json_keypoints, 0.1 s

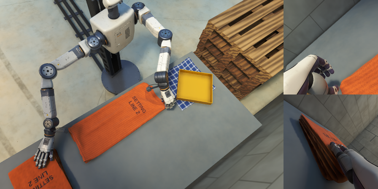R 360 -906 797, 22 -37 -90, 48 -77 43, 30, tips 57 103 74, 27 143 97, 4 153 102, -17 144 98, -40 123 85. L 685 -158 903, 0 0 -100, -97 26 0, 31, tips 15 -24 124, 21 -70 125, 4 -70 125, -13 -69 122, -28 -72 110. Base. Camera 845 -584 2006, -27 30 -91, 73 69 2
{"right": {"points": [333.3, -862.3, 905.3, 347.8, -886.9, 786.1, 371.8, -925.2, 807.4], "thumb": [57.0, 103.5, 74.4], "index": [26.8, 143.5, 97.0], "middle": [4.4, 153.4, 102.1], "ring": [-17.5, 144.1, 97.8], "little": [-40.3, 122.7, 84.5]}, "left": {"points": [685.1, -157.6, 1022.8, 661.0, -151.2, 902.7, 709.8, -164.4, 902.9], "thumb": [15.2, -24.1, 124.4], "index": [20.7, -69.7, 125.4], "middle": [3.8, -69.6, 125.4], "ring": [-12.9, -69.4, 121.8], "little": [-27.7, -71.8, 109.6]}, "base": [0.0, 0.0, 0.000]}

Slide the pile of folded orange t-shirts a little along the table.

{"right": {"points": [308.3, -857.6, 899.3, 326.6, -884.3, 782.4, 344.6, -911.1, 796.7], "thumb": [57.0, 103.8, 74.5], "index": [25.3, 139.5, 101.4], "middle": [3.5, 146.8, 109.3], "ring": [-18.5, 140.1, 102.8], "little": [-40.3, 122.6, 84.7]}, "left": {"points": [685.3, -159.2, 1022.4, 661.2, -152.6, 902.4, 710.0, -165.8, 902.5], "thumb": [15.2, -23.4, 124.4], "index": [21.1, -70.0, 125.9], "middle": [3.7, -69.6, 125.4], "ring": [-12.8, -69.4, 121.8], "little": [-27.7, -72.0, 109.7]}}
